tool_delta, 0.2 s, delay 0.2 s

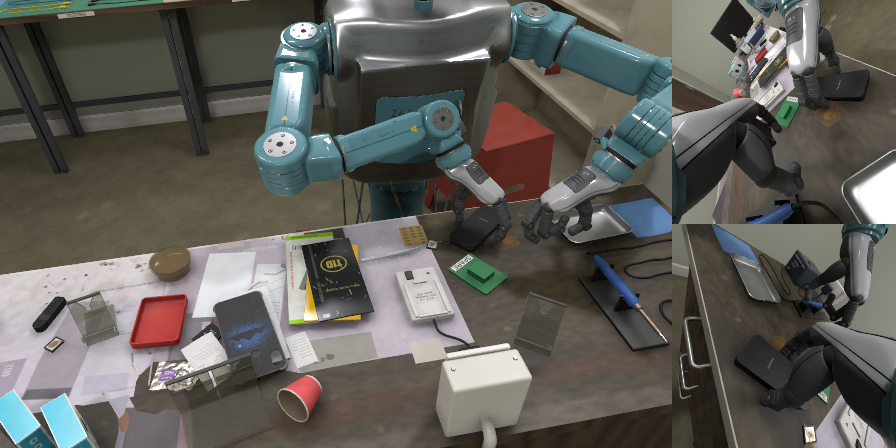R 245 630 748, 1 100 -1, 72 -2 -70, 67, tips 15 6 124, 21 88 125, 4 88 125. L 347 585 653, 1 100 -5, 97 0 24, 35, tips 15 -12 112, 15 -82 113, 6 -43 74. Base. Camera 646, -3 63 77, 100 5 0

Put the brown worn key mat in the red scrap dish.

R500499488500500500504t500498500i500501500m500501500 L500500500500500500501t500500500i500499501m500500500 B500500500
